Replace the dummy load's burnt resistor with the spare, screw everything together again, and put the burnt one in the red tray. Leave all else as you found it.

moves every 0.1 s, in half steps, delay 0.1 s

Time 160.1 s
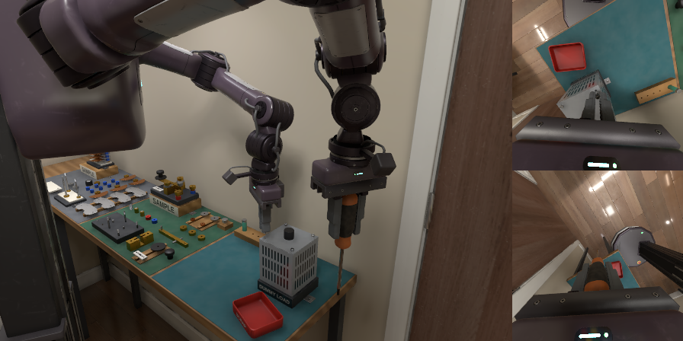C521 R538582382500600500406500466029e512483319 L506617452500600501470499595008e468525510

L504522571501488498500e472496535
L505538585502486497500e462508536
L505548590500486496500e457518531
L504552587500488496500
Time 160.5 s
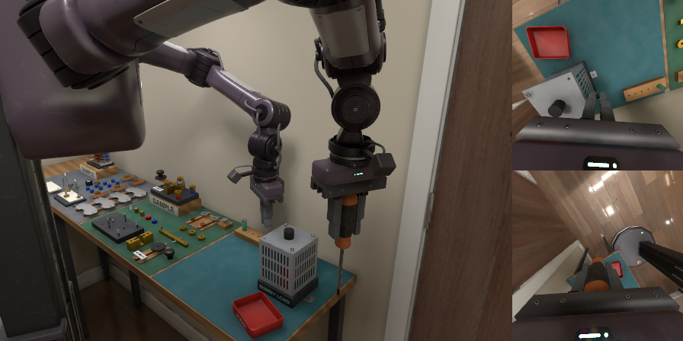C521 R538582382500600500406500466029e512483319 L508625469502600501461500592008e460526518

L504556584502488497500
L505558583502486497500
L506560579502486497500
L506564576502488497500
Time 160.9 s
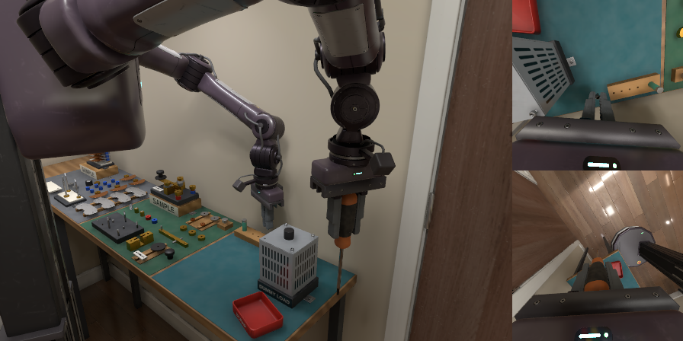C521 R538582382500600500406500466029e512483319 L509638488504600503451499587008e453530521

L504562566500490496500
L502558554500492496500e502518488
L499548531501494498500
L499532511
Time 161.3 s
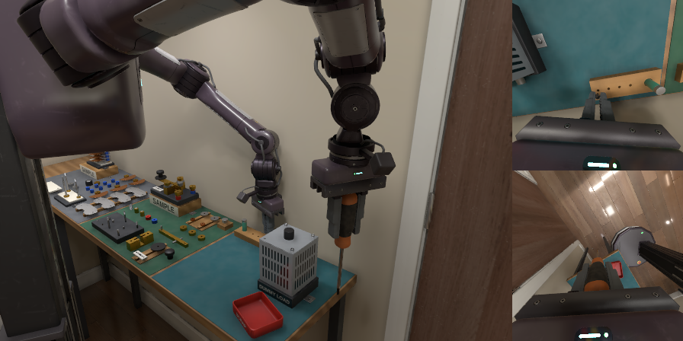C521 R538581382500600500406500466029e512483319 L510652500505600503446500584008e453534519

L497516501
hold
hold
hold
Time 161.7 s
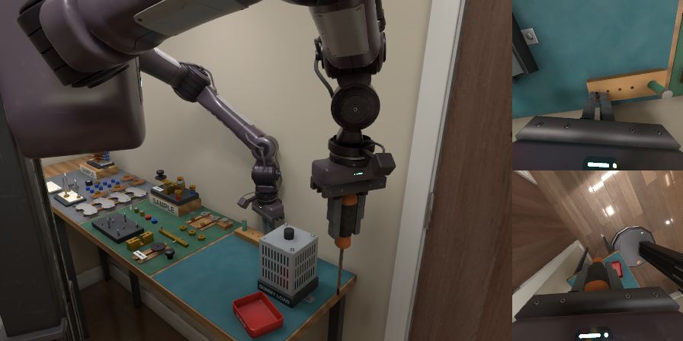C521 R538582382500600500406500466029e512483319 L510654500505600504446500584008e453536518

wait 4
L498498499
hold
hold
L499500497
L500502496
L499502497
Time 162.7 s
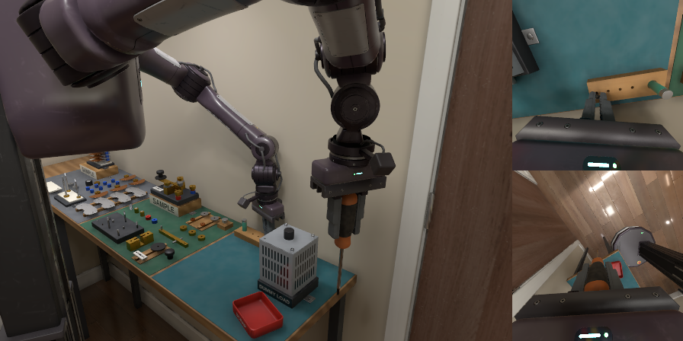C521 R538582382500600500406500466029e512483319 L511654499505600504446500584008e453536518

L498504499
L497506501
L497504501
hold
